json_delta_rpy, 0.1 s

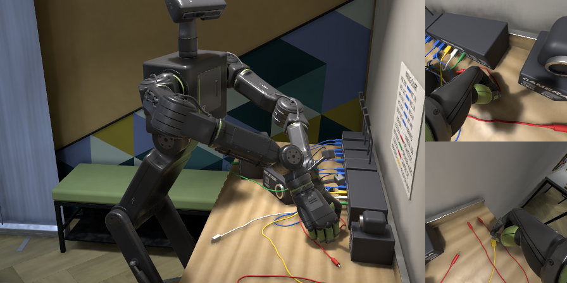R 611 -333 150, 17 30 -94, 74 -67 -8, 0, tips 10 46 123, 21 48 123, 7 44 68, -10 41 61, -22 40 55. L 558 -76 16, 19 -31 -93, -34 -91 24, 0, tips 15 -43 125, 17 -52 126, 6 -45 62, -10 -43 56, -22 -42 51. Base. Camera 846 -1393 794, -44 83 -35, 89 46 0

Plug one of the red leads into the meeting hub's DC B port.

{}
